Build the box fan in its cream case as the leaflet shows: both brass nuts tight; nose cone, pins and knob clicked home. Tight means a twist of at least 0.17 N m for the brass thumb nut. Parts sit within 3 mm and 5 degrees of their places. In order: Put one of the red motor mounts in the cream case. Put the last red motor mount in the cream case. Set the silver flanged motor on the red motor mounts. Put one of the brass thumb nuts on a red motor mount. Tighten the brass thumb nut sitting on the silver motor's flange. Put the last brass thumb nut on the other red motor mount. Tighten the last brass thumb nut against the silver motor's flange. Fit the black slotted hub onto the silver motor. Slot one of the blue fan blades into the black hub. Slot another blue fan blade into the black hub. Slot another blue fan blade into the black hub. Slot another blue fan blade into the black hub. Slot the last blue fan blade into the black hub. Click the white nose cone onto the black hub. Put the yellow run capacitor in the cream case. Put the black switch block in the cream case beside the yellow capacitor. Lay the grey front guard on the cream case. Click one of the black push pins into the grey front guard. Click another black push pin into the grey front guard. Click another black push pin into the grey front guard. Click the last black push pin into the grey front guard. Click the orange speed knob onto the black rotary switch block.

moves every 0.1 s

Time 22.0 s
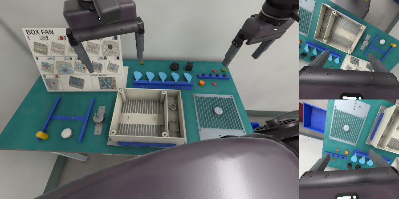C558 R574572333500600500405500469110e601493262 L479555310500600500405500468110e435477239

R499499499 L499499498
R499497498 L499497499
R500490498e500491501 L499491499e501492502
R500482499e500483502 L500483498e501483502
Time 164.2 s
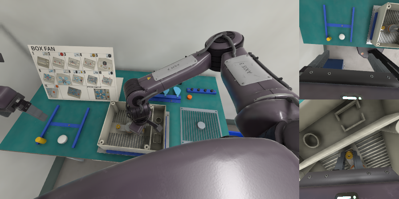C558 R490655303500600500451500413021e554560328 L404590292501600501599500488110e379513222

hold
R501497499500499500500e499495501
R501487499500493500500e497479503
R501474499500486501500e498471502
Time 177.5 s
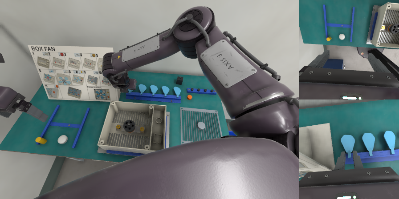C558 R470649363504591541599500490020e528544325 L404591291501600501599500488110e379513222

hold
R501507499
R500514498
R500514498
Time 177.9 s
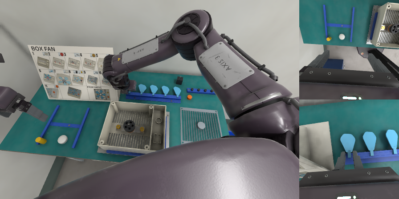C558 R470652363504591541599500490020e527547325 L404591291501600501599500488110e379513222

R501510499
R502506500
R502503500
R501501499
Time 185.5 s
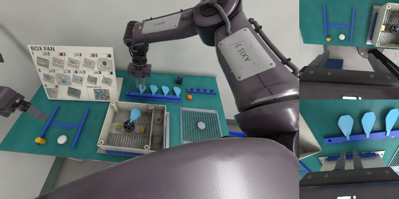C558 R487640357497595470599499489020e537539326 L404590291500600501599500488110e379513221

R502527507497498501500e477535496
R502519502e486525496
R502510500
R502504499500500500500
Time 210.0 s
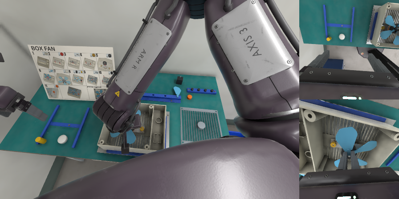C558 R476638300495597523402500479009e520514312 L404590292501600501599500488110e379513222

hold
R502501500502501500500
R502503500
R501505500
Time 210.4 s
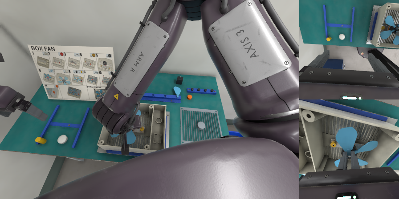C558 R476638300495597525402500480009e518515312 L404590292501600501599500488110e379512222

R501505500
R501505500
R501505499
R501505499
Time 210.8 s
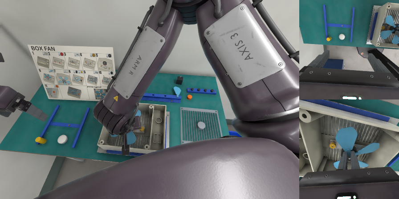C558 R476641301495597525402500480009e517517312 L404590292501600501599500488110e379512222

R501505499
R501505499e499509504
hold
hold
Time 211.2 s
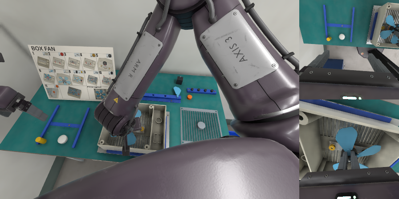C558 R476643300495597526402500480009e516519313 L404590292501600501599500488110e379513222

hold
R502500499500500500510
R502500499500500500506
hold
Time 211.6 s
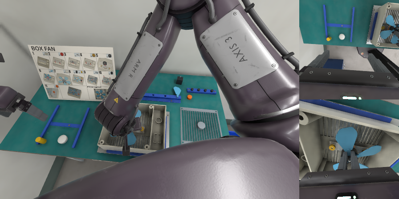C558 R476643300495597525402500480009e516519313 L404590292501600501599500488110e379513222

hold
hold
hold
R501498500
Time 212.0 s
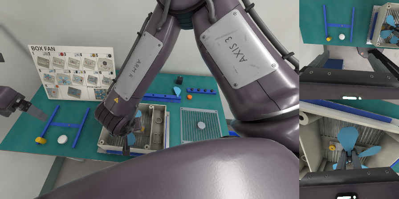C558 R476643300495597525402500480015e516519313 L404590292501600501599500488110e379513222

R501489500
R502476501500502500500
R511471508500514501500
R524473517501530500500
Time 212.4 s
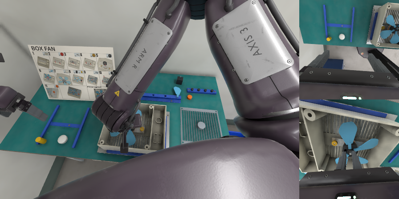C558 R478635302497597526401500489015e522514313 L405590292501600501599499488110e379513222

R531483523501539500500
R532494525501543500500
R533499525501545499500
R533500524501545499500
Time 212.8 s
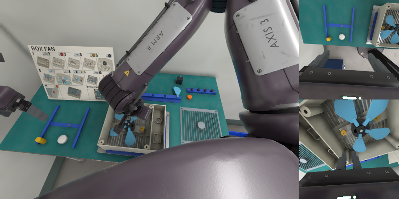C558 R491631313514596523414500551015e532514317 L404590292501600501599500488110e379513222

R533499523501544499500
R533499522501544499503e524507509
R532500523501544499500e525507508
R531500523501544499500
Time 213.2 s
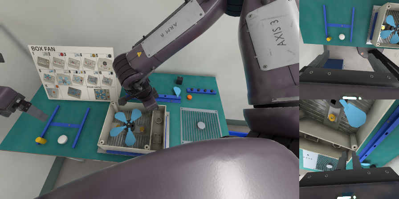C558 R505631324527596510467500594015e544517322 L404591292501600501599500488110e379513222

R531500522500544499500
R530499522500544499500
R530499522500544499500
R530500522500544499500
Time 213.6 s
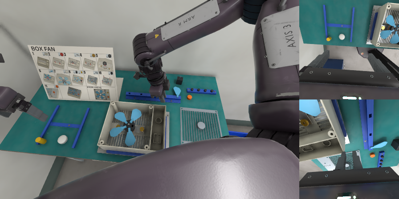C558 R518631334528595489535500594018e558522324 L404591292501600501599499488110e379513222

R529500522500544499500
R528499522500543499500e525511499
R527502523499543499500e523512498
R526505524499544500500e523516498
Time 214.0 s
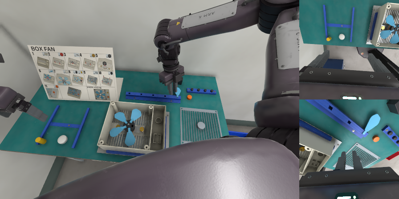C558 R531631344516595472586500551018e571528323 L404590291501600501599500488110e379513222

R525515523499542500500e520520499
R523526521499538500503
R517532515500528499500
R510532508501516499500
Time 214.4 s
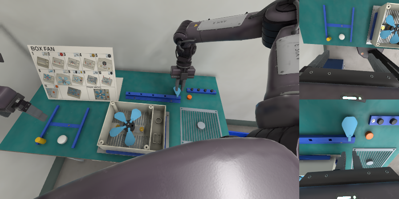C558 R540641353499594466600500496018e578537323 L404590291500600501599500488110e378513221

R503524503501506500500
R500514500
R499505499
R500501499
